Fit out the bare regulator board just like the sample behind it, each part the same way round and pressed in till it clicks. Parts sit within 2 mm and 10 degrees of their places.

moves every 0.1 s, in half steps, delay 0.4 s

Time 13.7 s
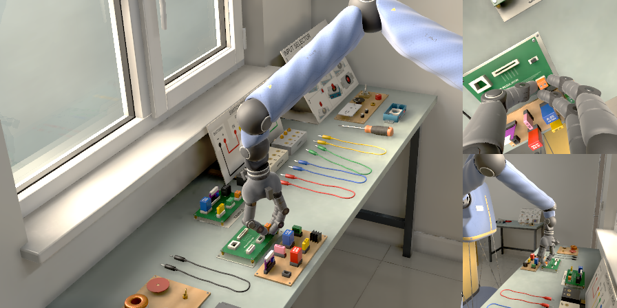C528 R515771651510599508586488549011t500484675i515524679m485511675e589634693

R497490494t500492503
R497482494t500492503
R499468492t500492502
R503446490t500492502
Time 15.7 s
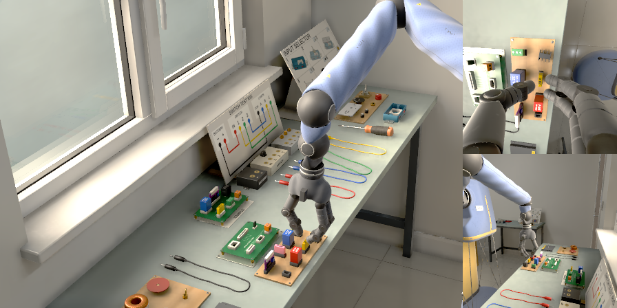C528 R539764633492600504587509452017t500479677i515519678m485519678e609637706

R502504498502502500500
R502512500
R502522500502502500500
R502526500
R502524498
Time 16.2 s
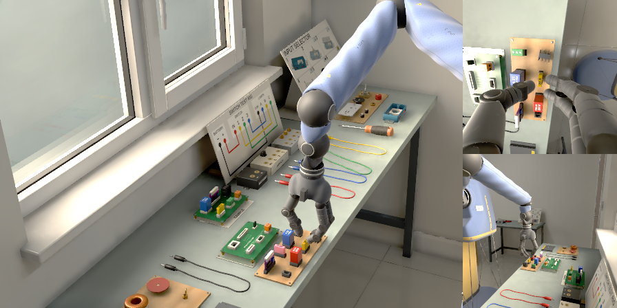C528 R539764634492600504587509452017t500479677i515519678m485519678e609637706

R499516496
R501508496
hold
R502498498
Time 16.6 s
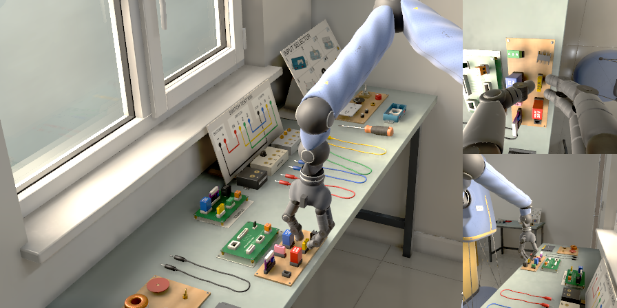C528 R540770634493600505587509451017t500479677i515519678m485519678e607641706

hold
Rt500504500i500495500m500496500
Rt500505500i500494500
Rt500505500i500494500m500495500
Rt500505500i500494499m500495500
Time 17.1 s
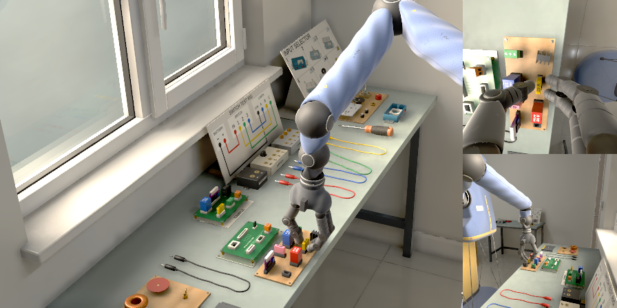C528 R540771634493600505587509451017t500479677i515519678m485519678e607642706

Rt500505500i500494499m500495500
Rt500505498i500496498m500497499
Rt500516492i500488495m500489495
Rt500526485i500480490m500481490
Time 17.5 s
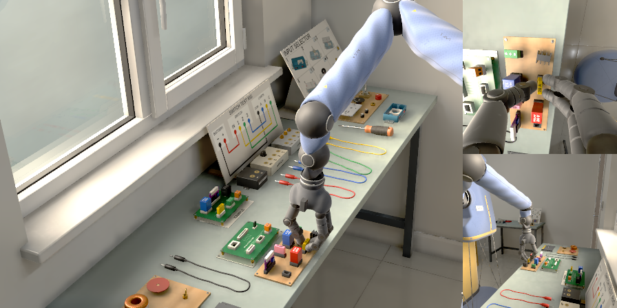C528 R540771634493600505587509451007t500484677i515513679m485514678e607642706

Rt500528484i500477489m500478489
Rt500528484i500476488m500478489
Rt500527485
hold
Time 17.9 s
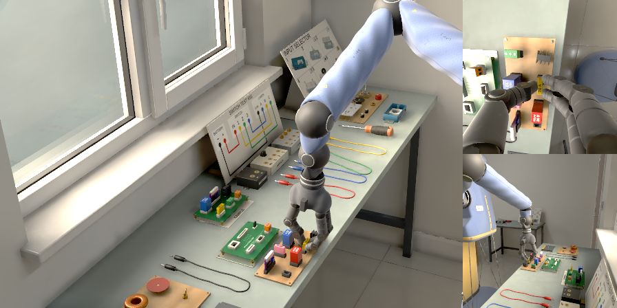C528 R540771634493600505587509451003t500487676i515512678m485513678e607642706

hold
R500488498
R500474498e508482499
R494454497
R481440496
R453446496500500498500
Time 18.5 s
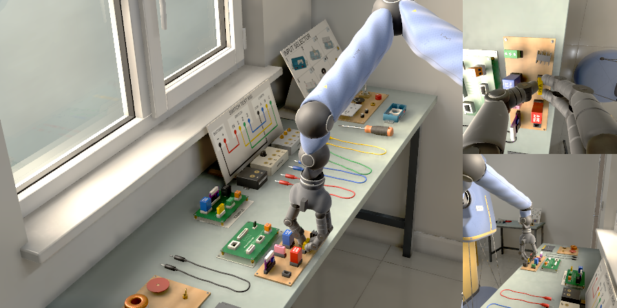C528 R540770634493600505587509451002t500487676i515512678m485513677e607641706

R423460494497500494500
R406478494497500490500e441490463
R400490493495500491500e434496458
R402498492495498491500
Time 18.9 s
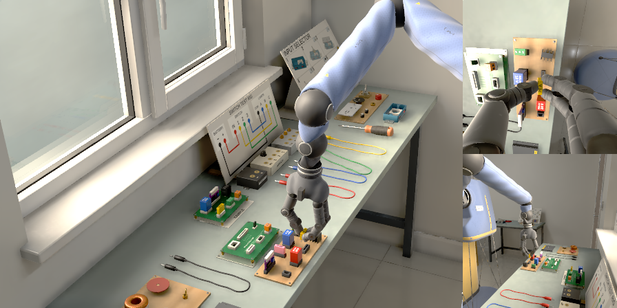C528 R535760634493600505587509451002t500487676i515512678m485513677e606635704

R406502494497498492500
R423514496498500496500
R443526495
R469528498
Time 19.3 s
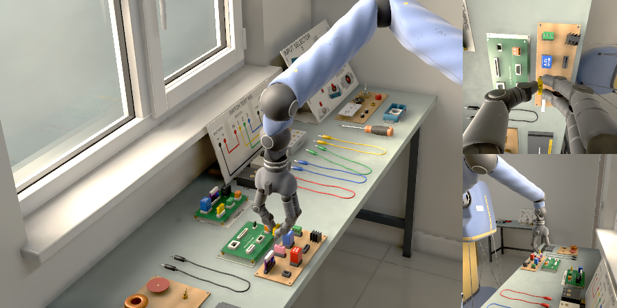C528 R515758633500600501587500451002t500487676i515512678m485513677e593633695

R489524495
R502512498
R504502498
hold
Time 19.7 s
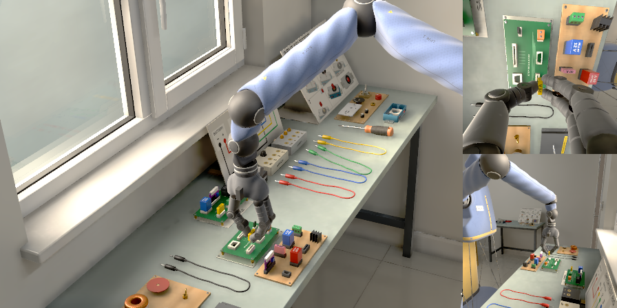C528 R502763632503600499587497451002t500487676i515512678m485513677e583637690

hold
R500500498500500500500
R500502498
R500504498500500498500
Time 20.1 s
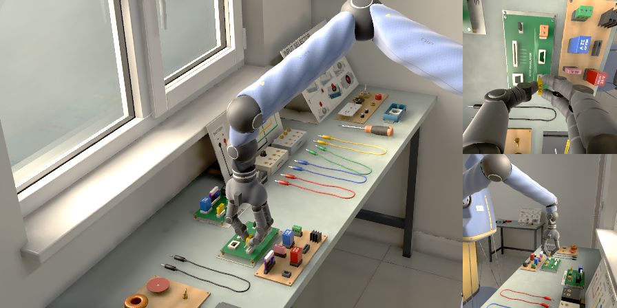C528 R502765632502600499587498451002t500487676i515512678m485513677e583639690

R500506498
R502510498
R502510498e498508502
Re498504500
hold
